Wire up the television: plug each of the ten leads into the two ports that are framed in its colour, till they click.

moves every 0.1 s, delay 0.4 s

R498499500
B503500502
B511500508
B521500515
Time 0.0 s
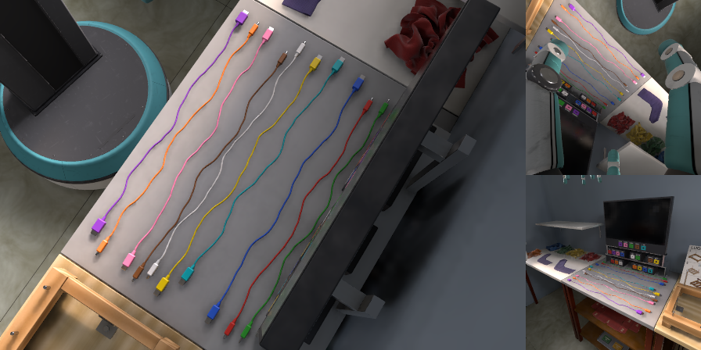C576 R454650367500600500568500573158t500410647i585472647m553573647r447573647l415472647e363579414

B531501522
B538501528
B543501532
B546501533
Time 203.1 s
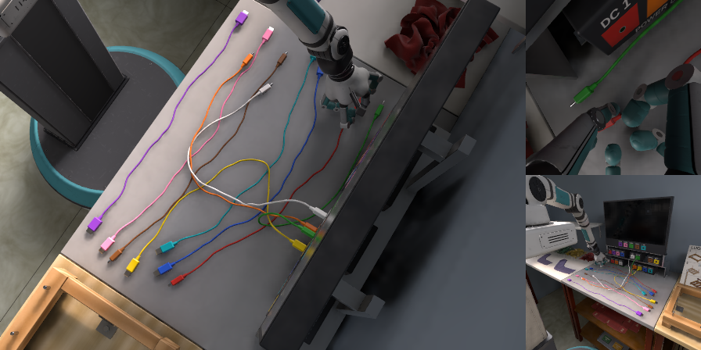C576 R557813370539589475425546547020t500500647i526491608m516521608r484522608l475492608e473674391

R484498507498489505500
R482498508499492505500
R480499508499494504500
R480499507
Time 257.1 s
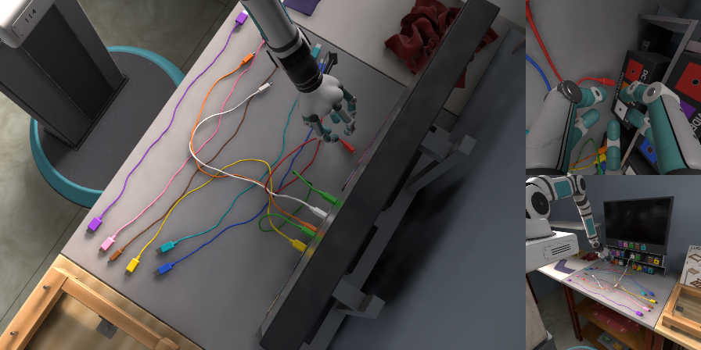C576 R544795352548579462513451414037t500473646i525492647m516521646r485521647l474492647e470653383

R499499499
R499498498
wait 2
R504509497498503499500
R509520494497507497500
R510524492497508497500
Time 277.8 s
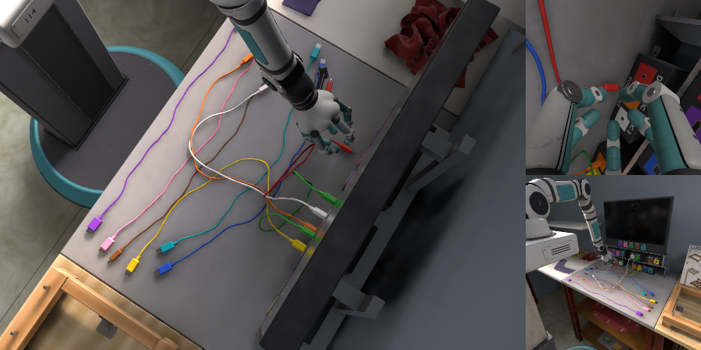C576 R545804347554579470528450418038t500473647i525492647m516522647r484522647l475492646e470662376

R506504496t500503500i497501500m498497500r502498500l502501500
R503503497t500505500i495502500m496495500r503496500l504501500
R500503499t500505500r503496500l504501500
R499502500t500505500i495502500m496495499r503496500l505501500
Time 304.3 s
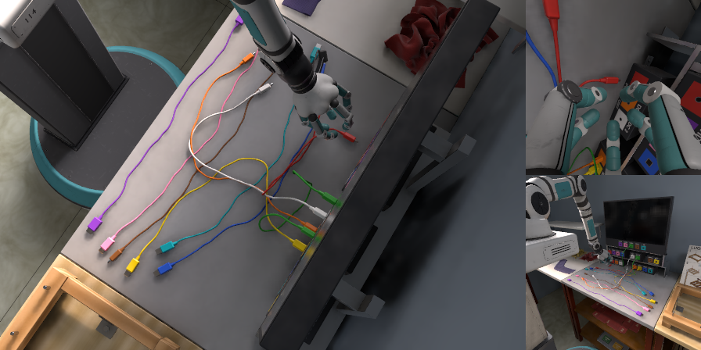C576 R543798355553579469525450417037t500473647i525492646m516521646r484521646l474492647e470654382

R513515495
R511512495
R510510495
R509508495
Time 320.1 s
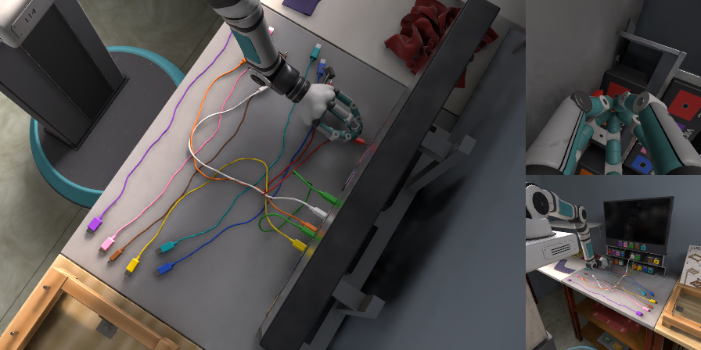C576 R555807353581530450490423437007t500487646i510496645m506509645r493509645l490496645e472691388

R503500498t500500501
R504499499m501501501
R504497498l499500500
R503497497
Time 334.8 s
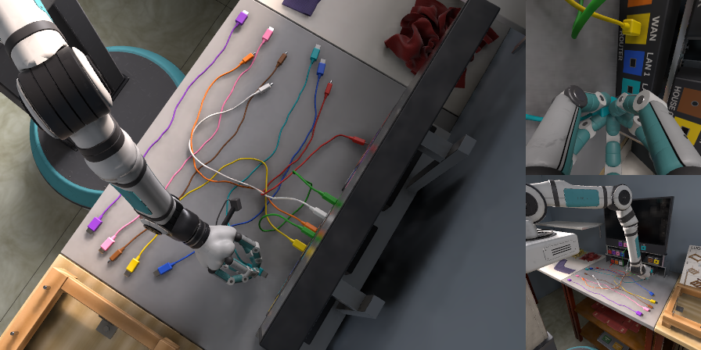C576 R498806273573556460490451413010t500481646i506496639m506508640r494508641l482501645e434675325

R502499499501500502500
R504498498503501505500
R505496496505501507500
R506497496505501507500
R507497496505501507500
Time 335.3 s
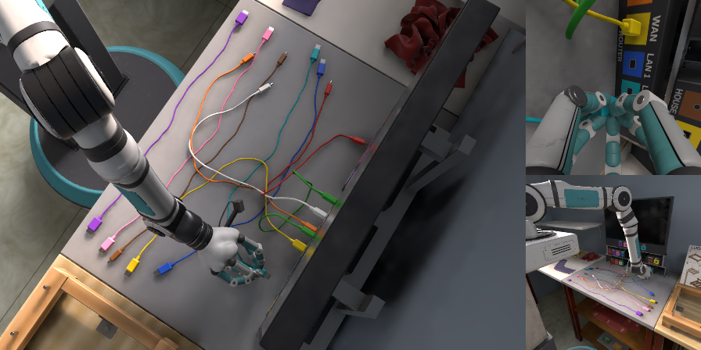C576 R498806272573556460490451413010t500481646i506496639m506508640r494508641l482501645e435674325

R506498497504501507500t501515491l517488493
R506497496504501506500
R506497496504501505500
R506497496502500504500
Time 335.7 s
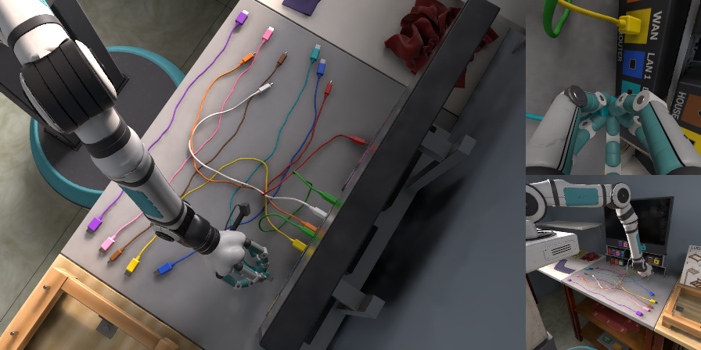C576 R501806271566565463494456410010t500481646i506496639m506508640r494508641l482501645e437670326

R507498496501500503500
R506499497
R505499497
R503499497
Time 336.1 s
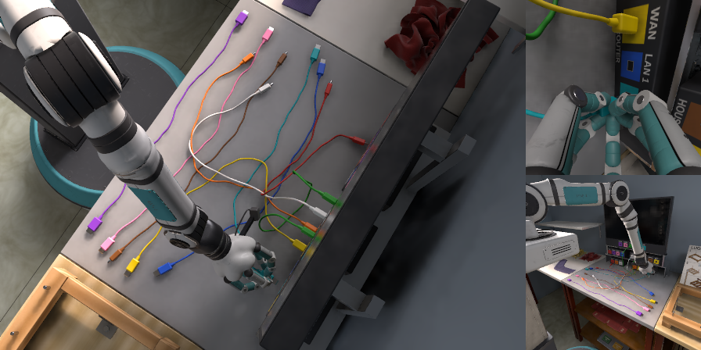C576 R504805269560573466496461408010t500481646i506496639m506508640r493508641l482501645e438669328

R503498498
R502499499
hold
hold
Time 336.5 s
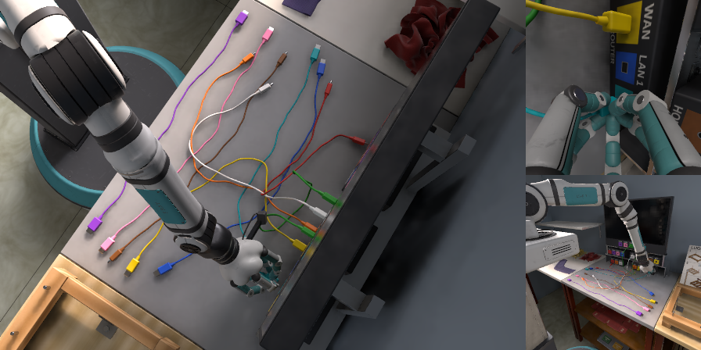C576 R507805267558574467497461408010t500481646i506496639m506508640r493508641l482501645e439670328

hold
R501498499499500500500
R502497499496500502500
R503497500494500503500
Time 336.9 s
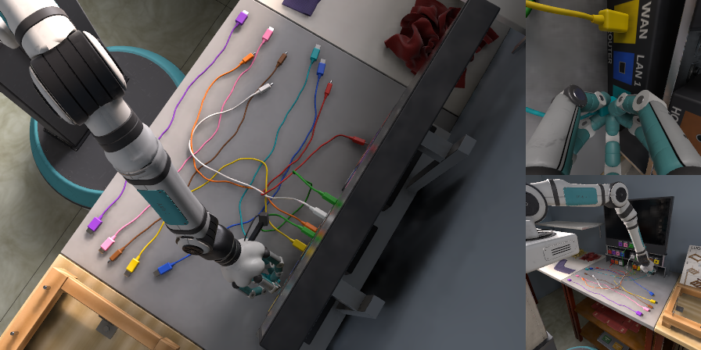C576 R507805267558575467497462408010t500481646i506496639m505508640r493507641l481500645e439670328

R504499501494500503500
hold
R502500497502500498500t501516491r505497497l518489492
R501499496506500495500t501516491r506494495l517490492
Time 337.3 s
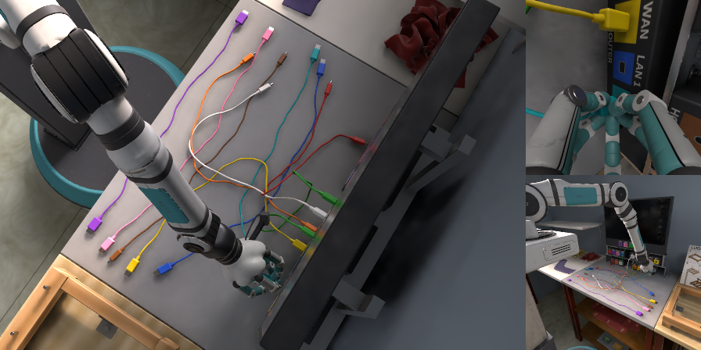C576 R507805267556575464498458409010t500480646i506496639m505507640r493507641l481500645e440670329

R500498496507500495500
R500497497507500495500
R501497498506500496500
R502498499502500498500
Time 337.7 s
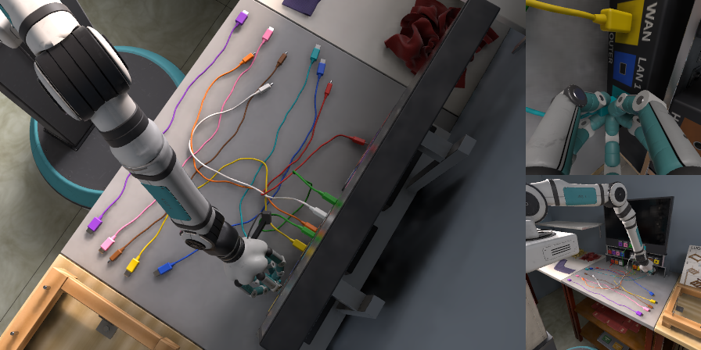C576 R508805267557575465497459409010t500481646i506496639m505508640r493507641l481500645e440670329

R503499500496500501500
R504500501493500503500
R503499500493500504500t501516491r504497497l517489493
R503498499495500503500
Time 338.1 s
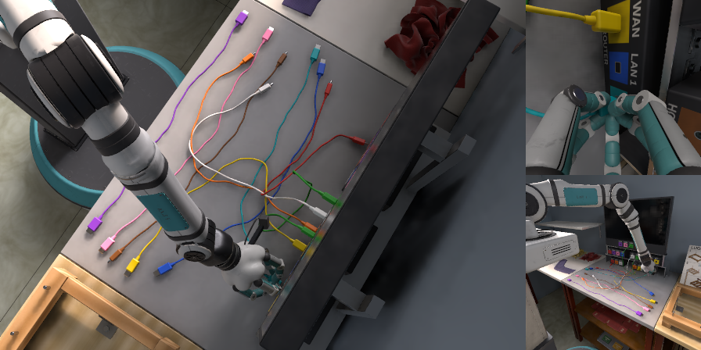C576 R508805266560575471496467406010t500480646i505495639m505507640r493507641l481500645e438671327

Rt501516491r506495495l517490493
hold
R502499498499500499500
hold
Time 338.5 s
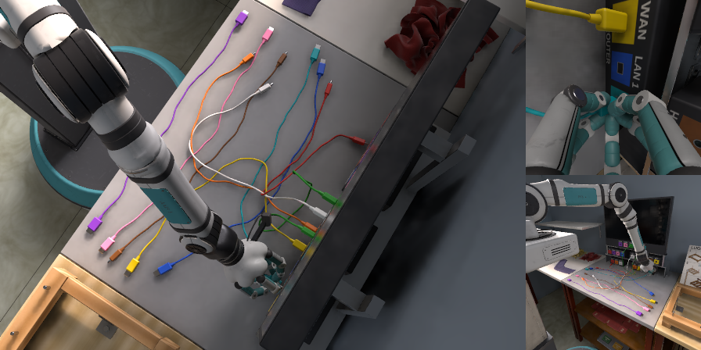C576 R508805267556575465498459409010t500480646i505496639m505507640r493507641l481499645e440670329

Rt501516491i496505496
R503498498497500496500t501522486i490507492m493490492r510490491l524491488
R503498498494500491500t501523485i491506493m492489491r510489490l524493488
R503498498491501487500t501521487r509490492l525492487
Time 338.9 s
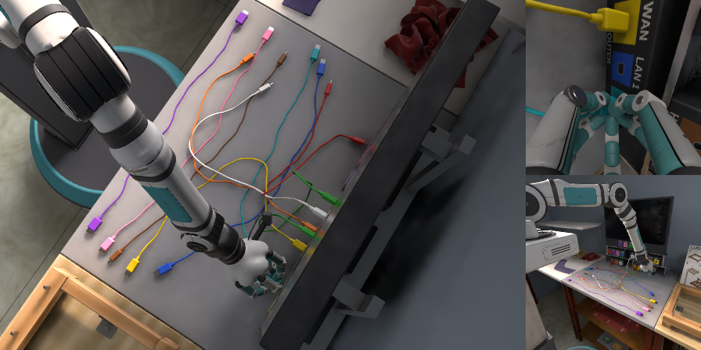C576 R508805267556575464498458409010t500480646i505496638m505507640r493507641l481499645e441670329

R502498498489501485500t501521487m492489491r509490491
R502496497490501488500t501521487
R504495496494501493500t501521487
R506495496t501521487
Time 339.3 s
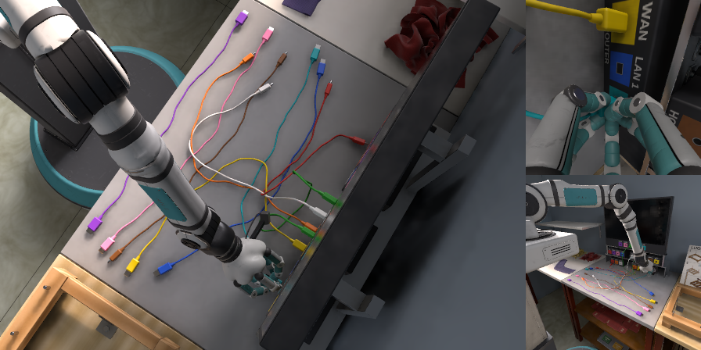C576 R508805267563567459493453412009t500481645i500496635m505507640r492507641l481500645e440673329

R507496495t501521487i497505498r510491491
R507498494t501521487
R507499494t501521487i497505497
R507498494t500519489r511489489l526501483
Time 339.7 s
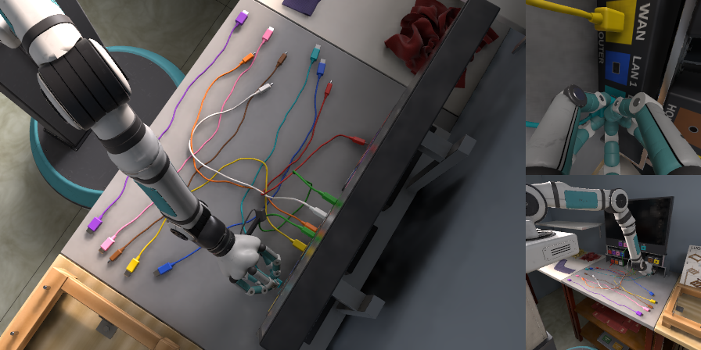C576 R508805267568557454487447416009t500481645i499496635m504506640r492506641l481500645e440676328

R508498492
R510498491
R512498491
R512498492
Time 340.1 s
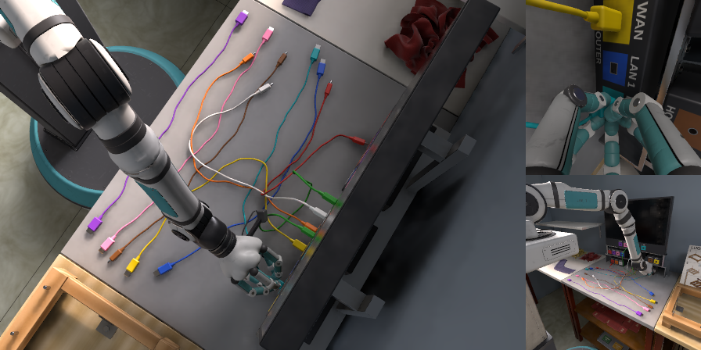C576 R509805266568557454487447416009t500481645i499496634m504506640r492507641l481500645e440677328

hold
R509499493
hold
hold
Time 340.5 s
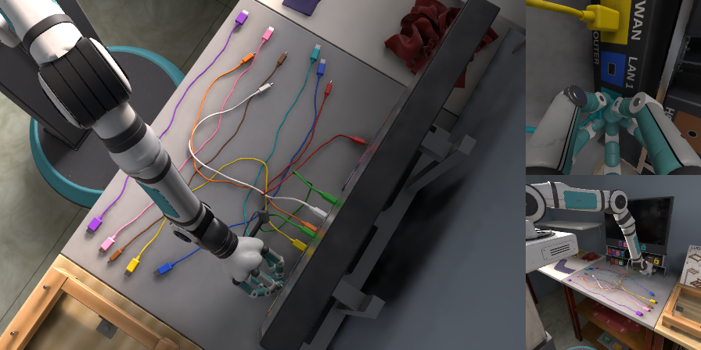C576 R510805266568557454487447416008t500481645i499496633m505506640r493507641l482502643e440678329

R507498494t500510495i499502500m496495496r506494495l513500494
R505498496t500499500i500500501m499500500r500499500l501500500
R501497498499500499500i501500500m500501500r499500500l500499500
R494495502m501501500r499501500l500499500
R486490508500500500500t500500499i502500500m501502500l500499499
R479484513501500501500t500500499i502500501r499501500
R479471512502500501500t500496499i507498502m503505500r497504500l497498499
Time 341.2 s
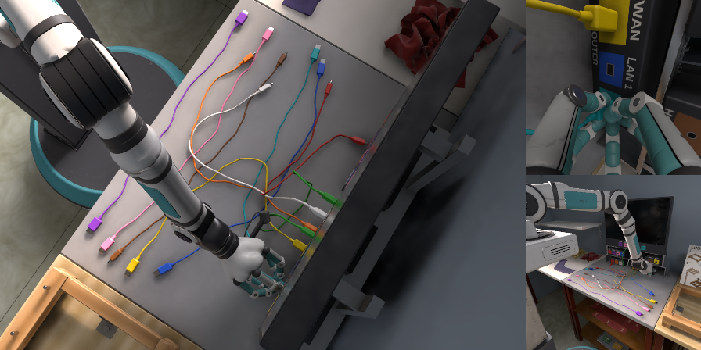C576 R510805265568556454487447416010t500480645i499496633m505506640r492508641l481502644e440677329

R484460510501500502500t500493501i517497508m507511504r494510503l494495501
R489451507501501502500t500494501i520496510m508512505r493511504l494493502
R490450506501502501500t500496501i518497509m507510504r494510504l495493502
R485463508501508502500t500498501i513498506m505507503r496506503l497495502
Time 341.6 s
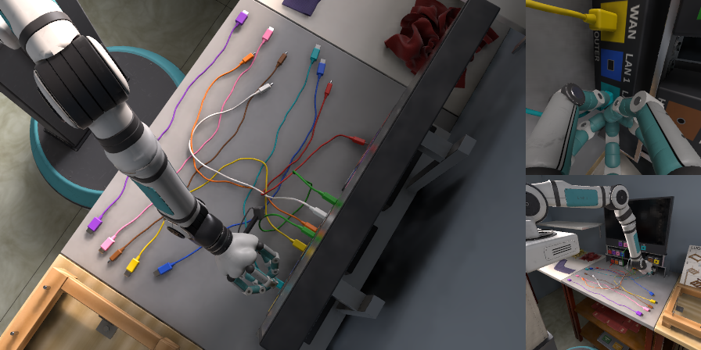C576 R504800269568557454488448416013t500479645i500496633m506508640r491509641l479501644e438666328

R479480510501514503500r498504502
R478494510501517503500i505499502l499498501
R479501508501518503500t500498500i504499501m502503501r499503501l498498500
R481504507501519503500
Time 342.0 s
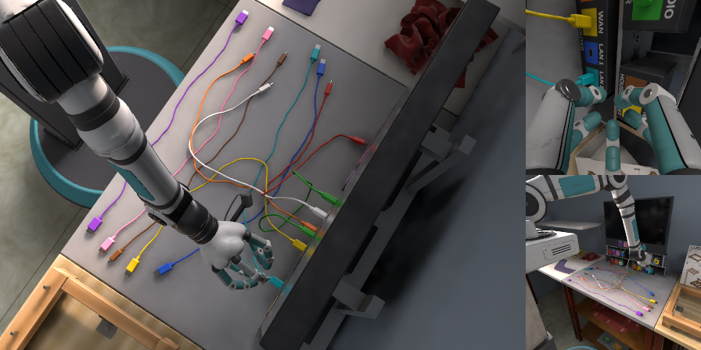C576 R498780272565559453486449415036t500472646i521492644m515520645r484520645l473494645e435646332

R482505505501519503500
R483505505501519503500r499501500
R484504504502519503500i501500500
R485504503502519503500
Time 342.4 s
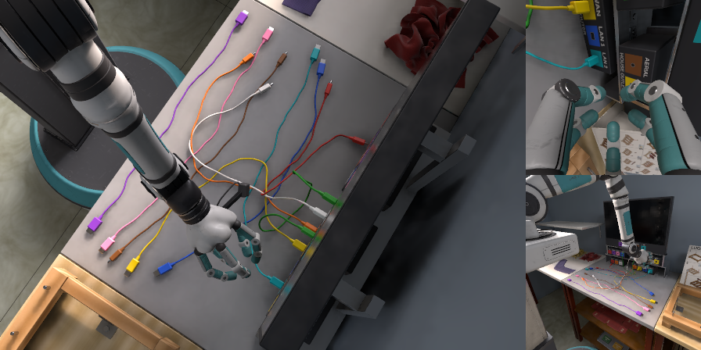C576 R489778275549563440467449420043t500470646i528491646m517524646r483524647l472491646e439641337

R487503502502519503500
R487504502502519503500
R488503501502519502500
R489503500502519502500
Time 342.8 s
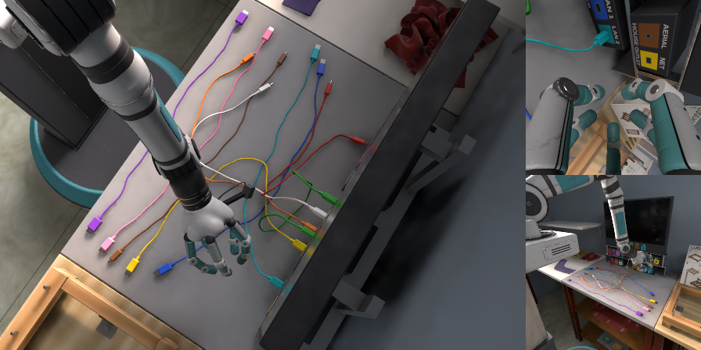C576 R481780276528566431448449431046t500469646i529490646m518525647r482525647l471490646e443641341

R489502499503520502500
R489503500503520501500
R489503501503519501500
R488503501503519501500
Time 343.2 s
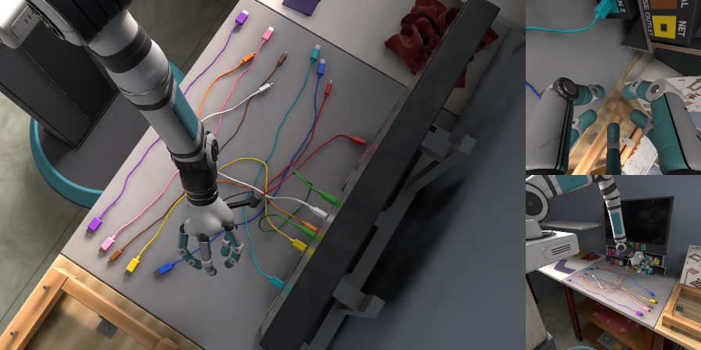C576 R476782277505569428433449446046t500469646i529490646m518525647r482525647l471490646e447643344

R488503500503519501500
R488503500503519501500
R487503501503519501500
R486503501503519500500
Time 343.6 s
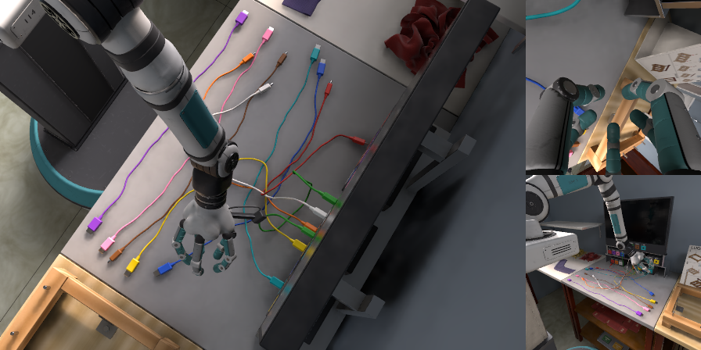C576 R471784277483572433421449465046t500469646i529490646m518525647r482525647l471490646e449646345

R485503501503519500500
R485503502503519500500
R486504502503518500500
R487507502503517499500
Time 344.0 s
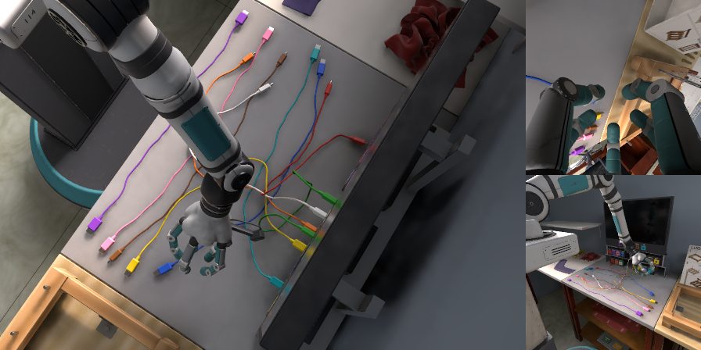C576 R465786277465575444415449486046t500469646i529490646m518525647r482525647l471490646e450650344

R488510502503515499500
R490514501502511499500
R493516501501508500500
R496510501
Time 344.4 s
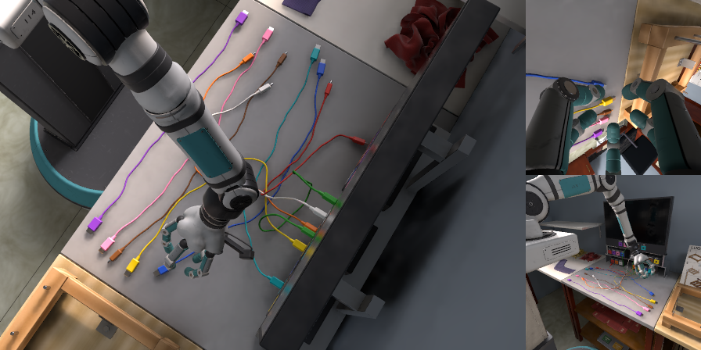C576 R459788278451577459414450508046t500469646i529490646m518525647r482525647l471490646e449654340

hold
R499499500500500499500
hold
hold
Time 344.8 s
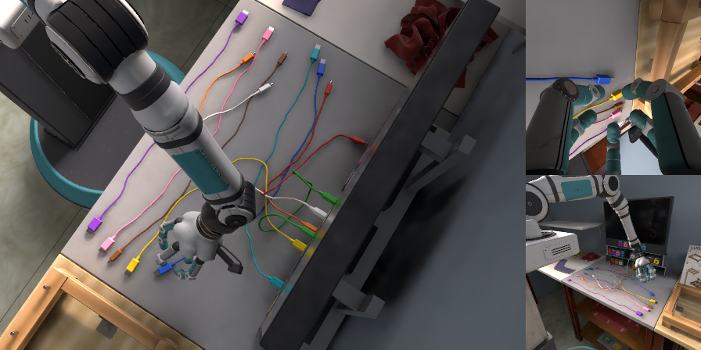C576 R455794279446578469416450520046t500469646i529490646m518525647r482525647l471490646e448660338

R494510497
R489520494
R486523493
R486521492500499500500
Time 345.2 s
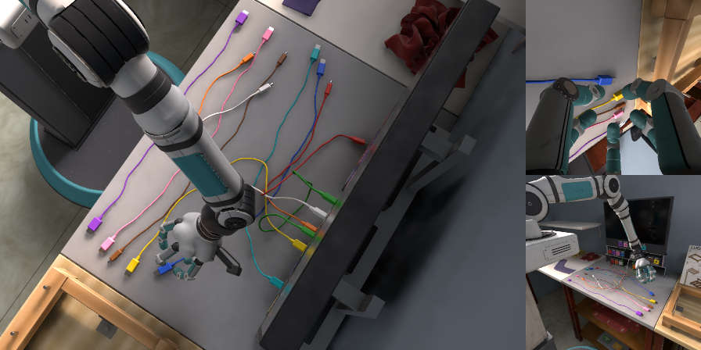C576 R455794279446579469416450520046t500469646i529490646m518525647r482525647l471490646e448660338

R487518493
R488514494
R489510495
R490507496t500501500i499501500m499499500r501498500l501500500
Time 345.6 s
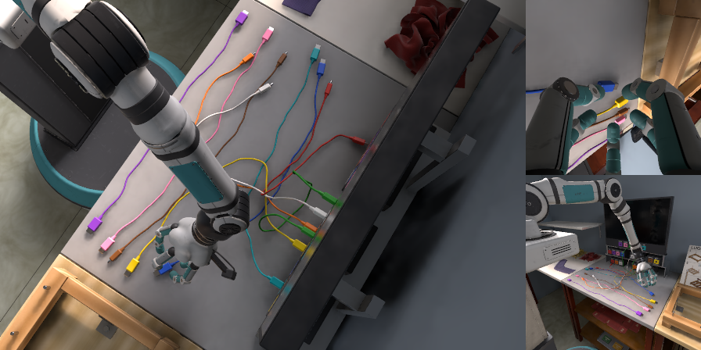C576 R451802276446579469416450520046t500469646i529490646m518525647r482525647l471490646e446668334

R495504497t500505500i495502500m497496500r503496500l504501500
R498503499t500508500i492503500m495493500r505493500l508502500
R499503501t500510500i490503500m494491500r506491500l510503500
R499502501t500506500i489503500m493490500r507490500l505502500
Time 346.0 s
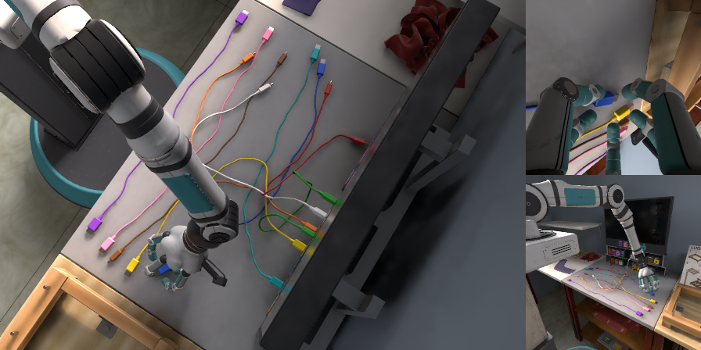C576 R446809274446579469416450519046t500469646i529490646m518525647r482525647l471490646e444672332

R499501501t500497500i489503500m493491500r507491500l498498500
Rt500503498i497501497m498497497r502497497l507499497
Rt500508496i494502494m496495494r504495494l513501494
Rt500512495i492503492m495493492r505493492l517503492
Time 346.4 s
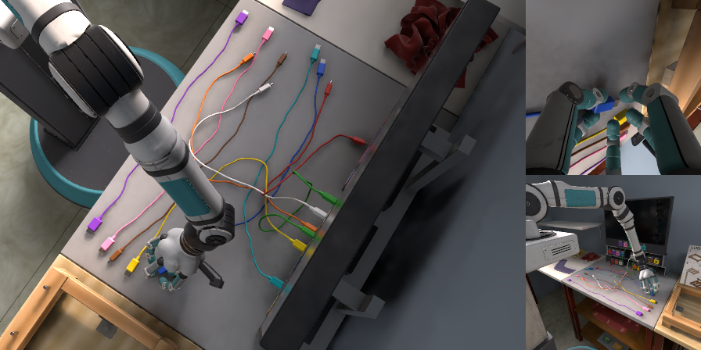C576 R446810273447579469415450519028t500477647i521493647m513518647r487518647l476494647e444673332

Rl516500493
Rt500509496l514499494
Rt500509496i496502499l513497495
Rt500510495i497502499l512496495
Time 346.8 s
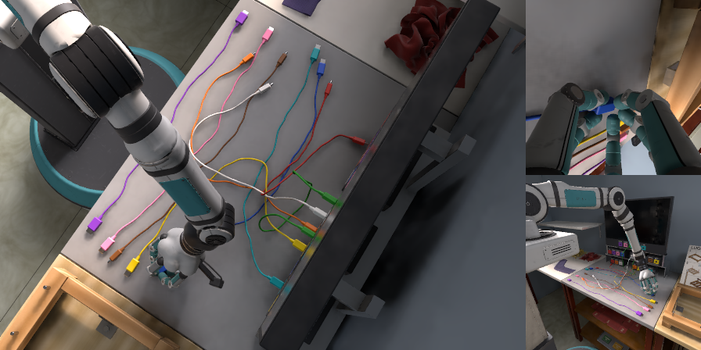C576 R446811273447579469415450519015t500479646i512496643m507510643r493510643l478497645e444674332

hold
hold
Rl512494495
hold
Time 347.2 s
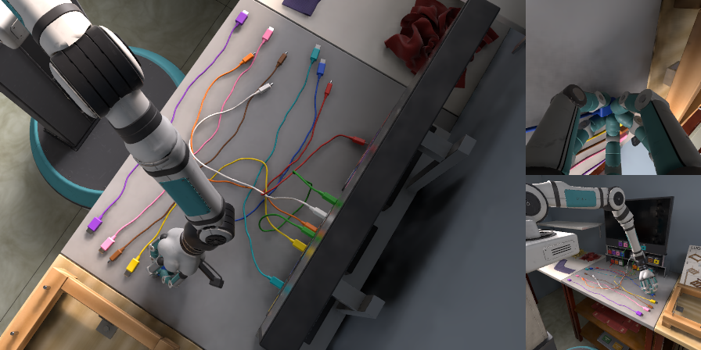C576 R446811273447579469415450519011t500480646i509496641m506508641r493508641l481501644e444674332

hold
R501490501t500513493i493503495m495493495r506493495l517495492
R504480503500499500500i492504495l518495492
R508471506499495500500t500514493m495493495r506492495
R509467509499491501500t500514492m495493495l517494492
R510468510498488501500
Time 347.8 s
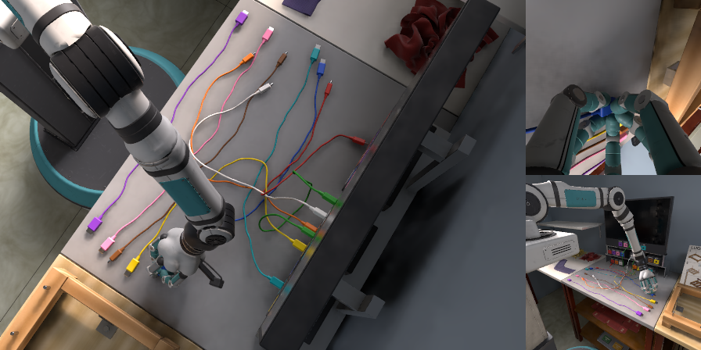C576 R446810273446579469416450519011t500480646i509496641m506508641r493508641l481501644e444672332

R509475511497485501500
R509483511496482500500
R507488511496481500500r506493494l517493492
R507492511497482500500
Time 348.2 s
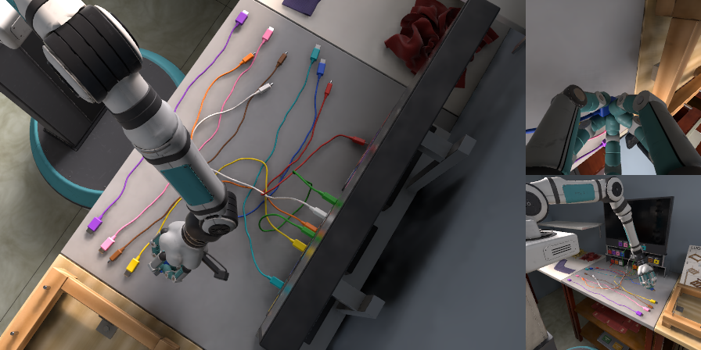C576 R449798276449578463414450512010t500480646i507496640m505507641r494507641l482501644e446659336

R506494510497482500500
R506494509496482500500l517492492
R506495509496482499500
R506496509496482499500
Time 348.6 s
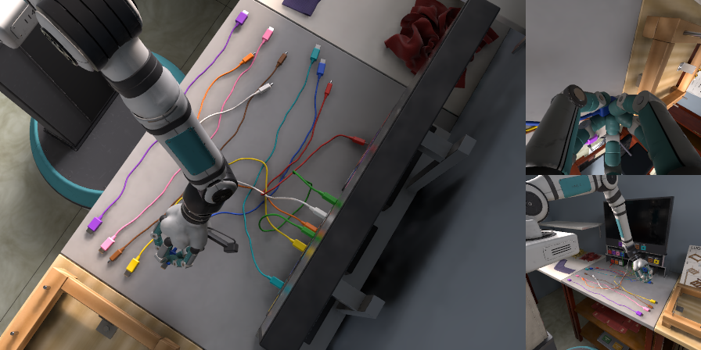C576 R454791280461575447414450491010t500480646i507496640m505507641r494507641l482501644e448650341

R506497510497481499500
R506497510497481498500l517491492
R506497509497482498500
R505498509497482498500
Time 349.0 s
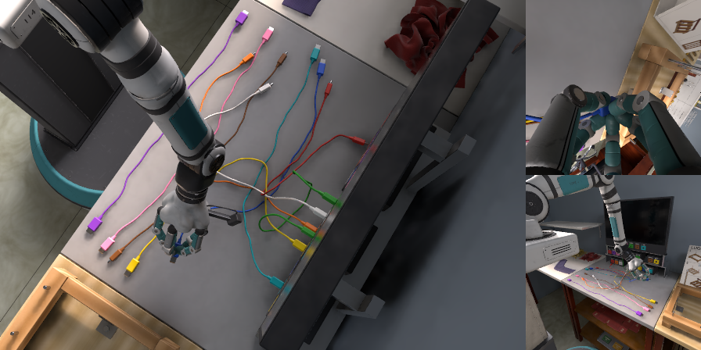C576 R457789284478572434419449471010t500480646i506496640m505507641r494507641l482501644e448646344

R505498509497481498500
R506498509497481497500
R506498509497481497500l517490492
R505498510497481497500
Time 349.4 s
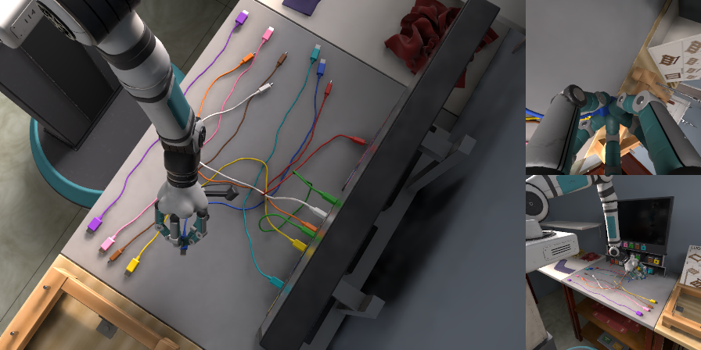C576 R461788288499569428428449452010t500480646i506496640m505507641r494507641l482501644e448644344

R506497510498481497500
R506496509498482497500
R505494508498482496500
R505493508499481496500
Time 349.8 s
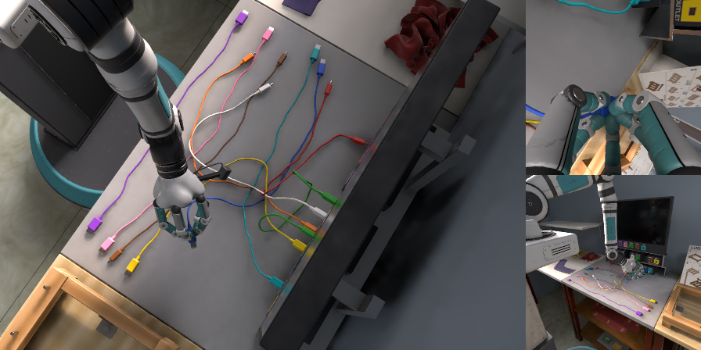C576 R464787292522566428442449436010t500480646i506496640m505507641r494507641l482500644e445644341

R505491508499481496500
R507488508499481496500l517489493
R509484506499481496500
R514476502499482497500
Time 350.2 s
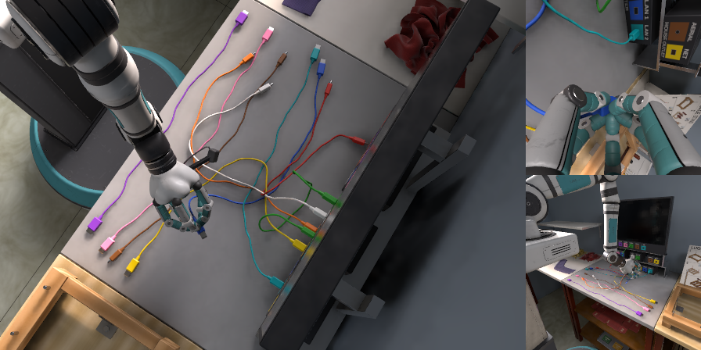C576 R468785296544562435459449424010t500480646i506496640m505507641r494507641l482500644e439644336

R521469497500483497500
R529473489500487497500
R533486482500493498500
R528511485500497499500
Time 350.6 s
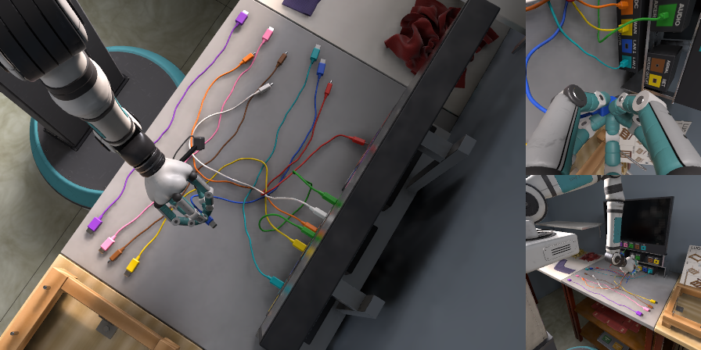C576 R472779299563558449479450416010t500480646i506495640m505507641r493507641l481500645e431640332

R517533490
R508540495
R505536496
R504532497
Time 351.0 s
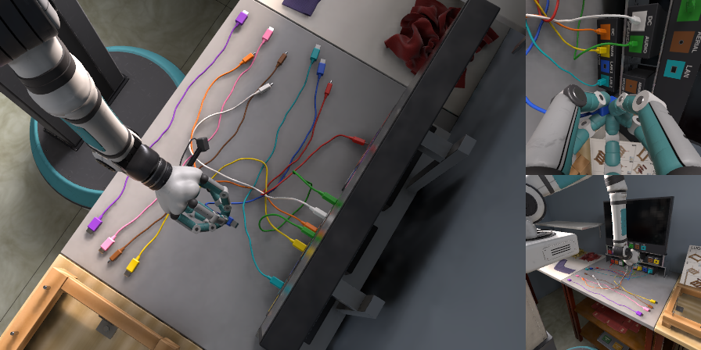C576 R485771294572556460491450414010t500480646i506495640m505507641r493507641l481500645e431638333

R504529497
R505527497
R507526496
R510522494t501515491l517489493
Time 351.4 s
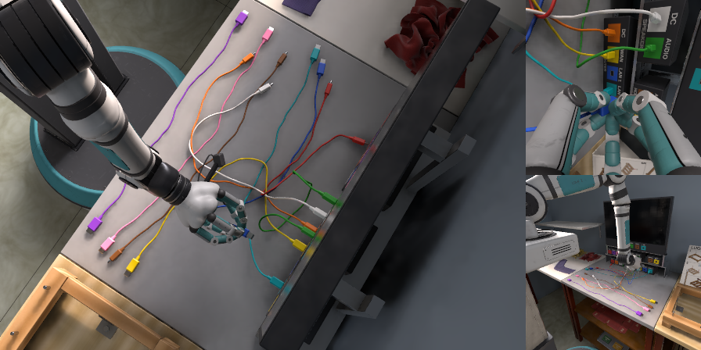C576 R490788292573556460491450414010t500480646i506495640m505507641r493507641l481500645e435654329

R515517491
R519512488
R521508487
R519505488
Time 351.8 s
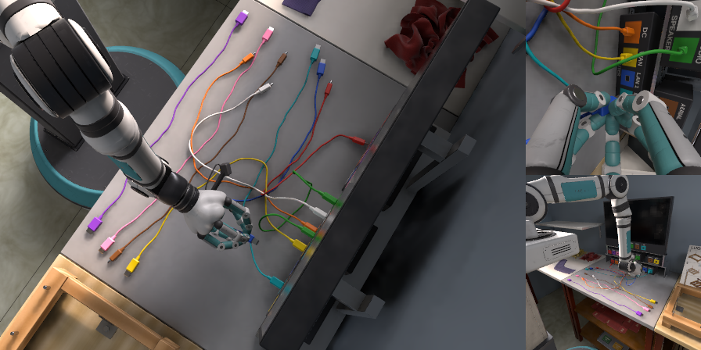C576 R493800290573556460491450414010t500480646i506495640m505507641r493507641l481500645e438665328

R515503490t500514493m495493495r507493494l519500490
R508501494
hold
hold
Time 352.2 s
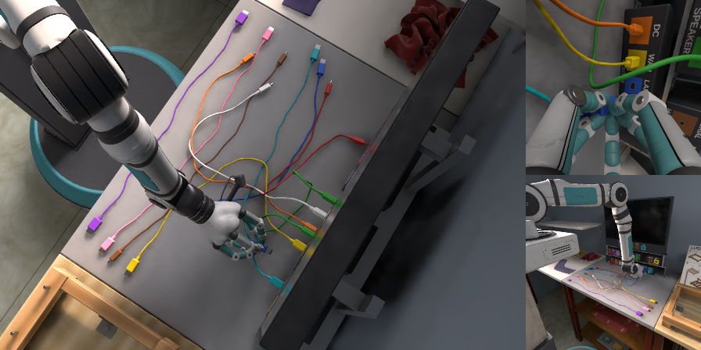C576 R501805284573556460491450414010t500480646i506495640m505507641r493507641l481500645e441672329

hold
hold
R502498499502501502500
R505497497504502504500
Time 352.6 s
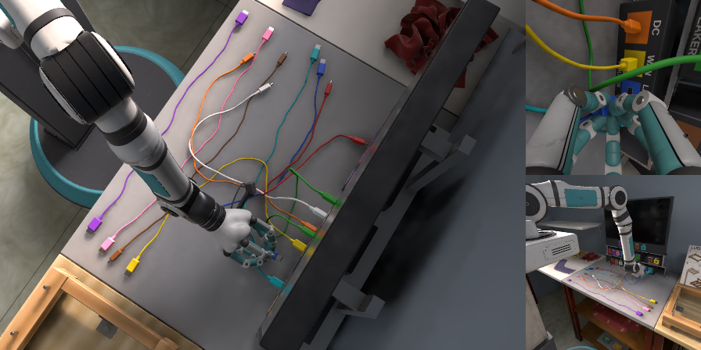C576 R505806282573556460491450414009t500481646i506496640m506507641r494507641l483502644e441673329

R508497495506502504500
R508497495506502504500
R507497496506502504500
R507497495505502504500
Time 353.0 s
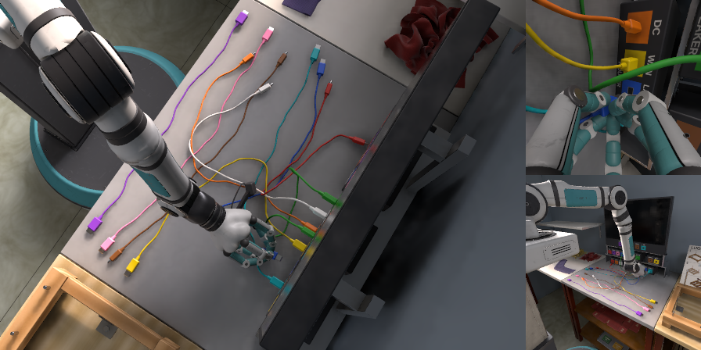C576 R505806282571558460491452413009t500481646i506496640m506507641r494507641l483502644e442672330

R508497495503502503500
R508497495502501502500
R506498496
R504499497
